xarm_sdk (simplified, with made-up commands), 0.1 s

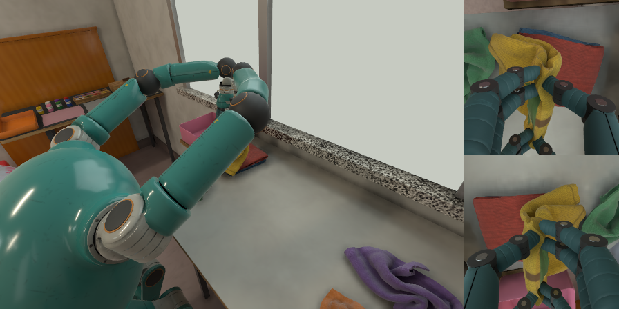R 582 -22 154, -9 3 -100, -98 18 10, 0, tips 0 -10 143, 12 5 146, -12 5 146. L 610 80 152, -9 1 -100, 98 -17 -9, 0, tips 0 9 142, 12 -8 145, -12 -8 145. Base. Camera 56 -584 598, 54 63 -56, 72 -68 -8
right.set_servo_cartesian([582.5, -22.0, 153.6, 174.4, 0.9, -100.2])
right.set_gripper_position(0)
right.move_thumb(0.0, -9.8, 143.1)
right.move_index(11.5, 4.8, 145.6)
right.move_middle(-11.5, 5.1, 145.9)
left.set_servo_cartesian([610.3, 80.0, 152.3, -175.0, 0.1, 80.4])
left.set_gripper_position(0)
left.move_thumb(0.0, 8.6, 142.5)
left.move_index(11.5, -7.9, 145.0)
left.move_middle(-11.5, -7.7, 145.3)
base.move(0.0, 0.0, 0.0)

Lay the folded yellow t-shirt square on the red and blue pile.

right.set_servo_cartesian([588.9, -23.5, 145.7, 175.5, 1.0, -100.3])
right.move_thumb(0.0, 7.8, 133.9)
right.move_index(11.5, -11.3, 137.2)
right.move_middle(-11.5, -12.0, 136.8)
left.set_servo_cartesian([616.2, 78.7, 145.1, -176.0, 0.0, 80.4])
left.move_thumb(0.0, -8.0, 133.5)
left.move_index(11.5, 7.1, 137.8)
left.move_middle(-11.5, 7.6, 137.9)
base.move(-0.1, 0.0, 0.0)
